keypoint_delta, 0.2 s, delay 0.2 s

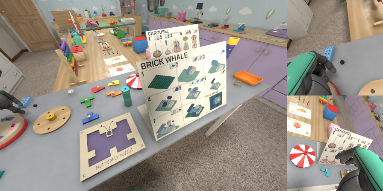R 20 8 328, 0 100 0, 8 0 100, 96, tips 15 -12 123, 21 106 124, 4 106 125, -13 107 122, -28 104 102. L -548 324 268, 13 99 10, 74 -3 -67, 33, tips 15 -13 124, 15 -80 125, 7 -44 74, -10 -40 66, -21 -39 60. Base. Head 5 28. Camera 402, -2 70 71, 100 3 0

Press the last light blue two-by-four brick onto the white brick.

R499500500 L436505559492505518457503464t500500500i501500500m500499499l500500500 B500500500
